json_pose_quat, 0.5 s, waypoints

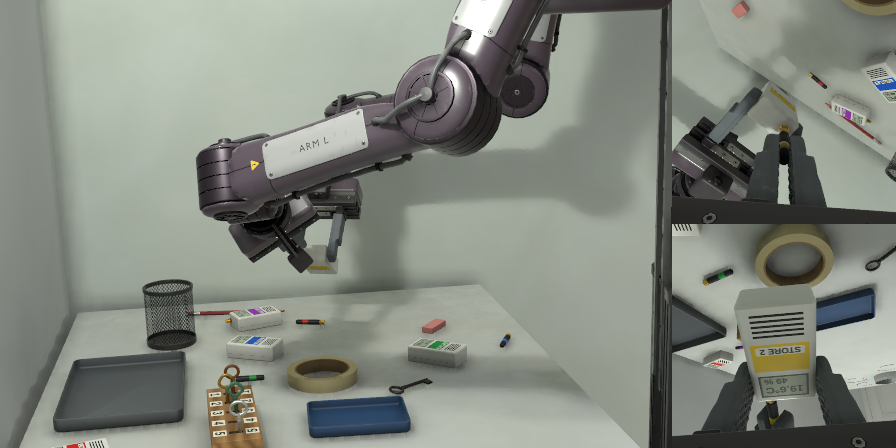R 425 -103 179, 6 71 -70, -100 9 0, 44. L 443 -47 205, -8 -86 -50, 83 22 -52, 7. Base. Camera 146 1340 535, 16 -96 -21, -99 -16 -4
{"right": {"position": [0.425, -0.103, 0.179], "rotation": [0.284, -0.622, 0.681, 0.263], "gripper": 0.044}, "left": {"position": [0.443, -0.047, 0.205], "rotation": [0.202, 0.426, 0.755, -0.456], "gripper": 0.007}, "base": [0.000, 0.000, 0.000]}

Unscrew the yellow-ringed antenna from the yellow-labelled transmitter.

{"right": {"position": [0.425, -0.103, 0.178], "rotation": [0.283, -0.621, 0.682, 0.263], "gripper": 0.034}, "left": {"position": [0.443, -0.045, 0.208], "rotation": [-0.067, -0.036, 0.863, -0.499], "gripper": 0.000}}
